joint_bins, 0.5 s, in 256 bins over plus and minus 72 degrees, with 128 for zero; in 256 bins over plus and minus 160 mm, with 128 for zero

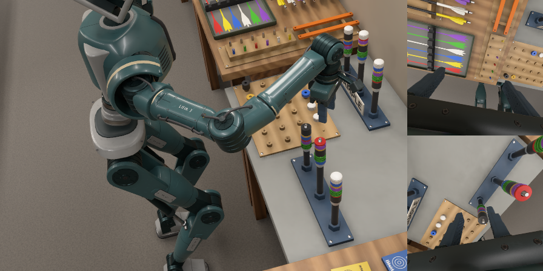R joints 97 56 -79 79 -89 106 66, 511 -379 1043, 0 0 -100, -68 -74 0, 44. L joints 136 38 -123 70 -57 101 -156, 507 303 1176, 0 0 -100, 0 -100 0, 110. Torso joints 365. Base. Camera 139 -1327 2049, 3 70 -72, 97 -20 -16

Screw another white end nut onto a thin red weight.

111 108 123 130 122 108 88 103 128 128 128 128 128 128 128 255 128 128 128 128
